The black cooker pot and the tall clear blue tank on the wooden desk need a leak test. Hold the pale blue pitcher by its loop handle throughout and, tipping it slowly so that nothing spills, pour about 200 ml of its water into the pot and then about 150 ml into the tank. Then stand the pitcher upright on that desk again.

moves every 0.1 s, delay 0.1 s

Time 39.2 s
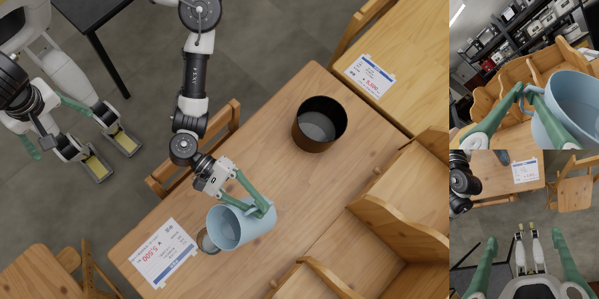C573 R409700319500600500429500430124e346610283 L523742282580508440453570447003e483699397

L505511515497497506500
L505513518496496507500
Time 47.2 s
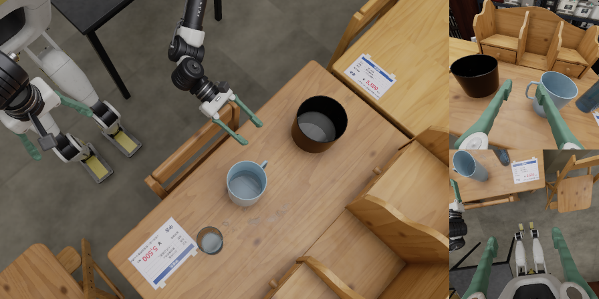C573 R409700320500600500429500430124e346610283 L518775344573539443438501422056e486715457

hold
hold
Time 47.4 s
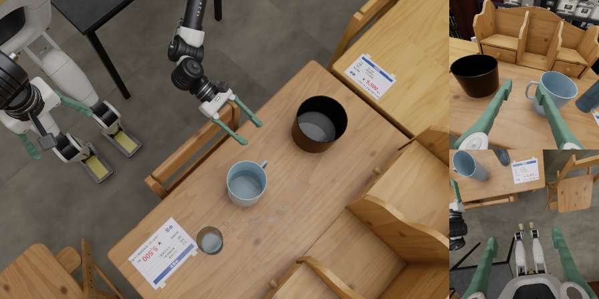C573 R409700320500600500429500430124e346610283 L518775344573539443438501422056e486715457

hold
hold
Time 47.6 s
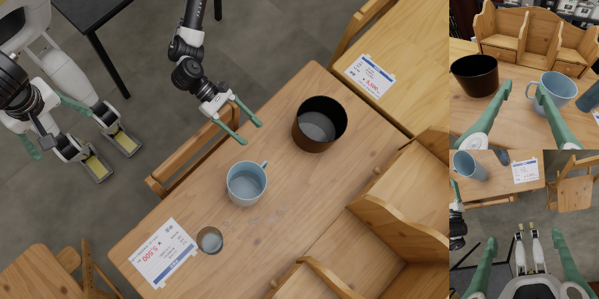C573 R409700320500600500429500430124e346610283 L518775344573539443438501422056e486715457

hold
hold
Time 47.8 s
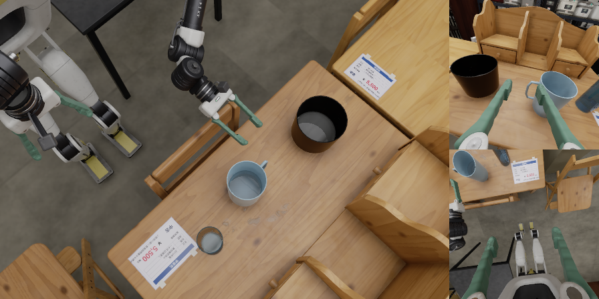C573 R409700320500600500429500430124e346610283 L518775344573539443438501422056e486715457

hold
hold
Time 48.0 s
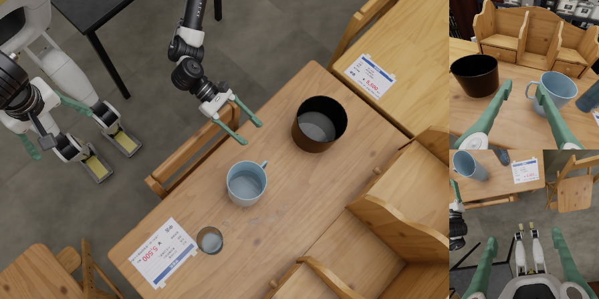C573 R409700320500600500429500430124e346610283 L518775344573539443438501422056e486715457

hold
hold
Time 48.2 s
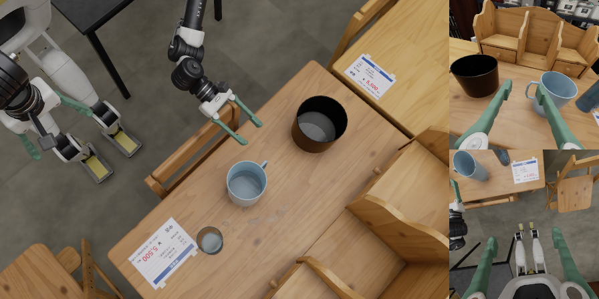C573 R409700320500600500429500430124e346610283 L518775344573539443438501422056e486715457

hold
